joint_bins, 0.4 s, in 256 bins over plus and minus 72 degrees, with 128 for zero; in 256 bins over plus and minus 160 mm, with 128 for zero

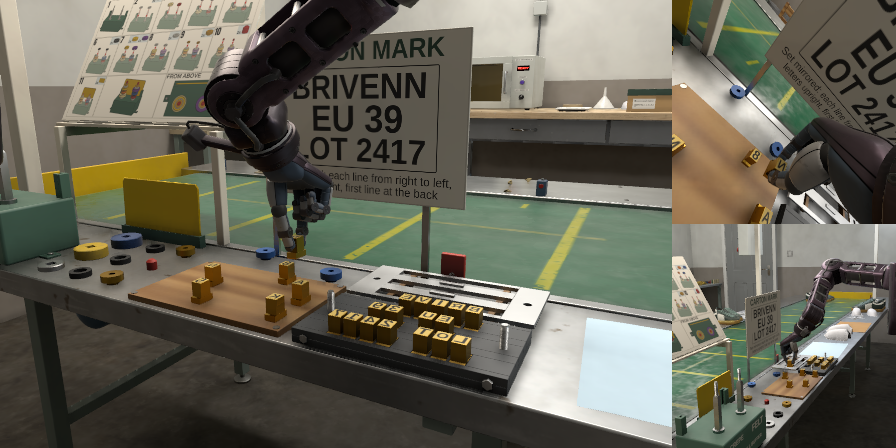R joints 99 18 -124 113 -132 69 -70, 478 -15 65, -3 -7 -100, 100 -1 -3, 5, tips 13 26 105, 13 50 106, 5 37 55, -8 34 50, -18 34 45. Torso joints 614. Base. Camera -54 -371 242, 84 48 -24, 49 -87 -1

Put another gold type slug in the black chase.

135 147 117 140 129 129 114 0 128 128 128 128 128 128 128 128 128 128 128 128 128 128 128 128 128 128 128
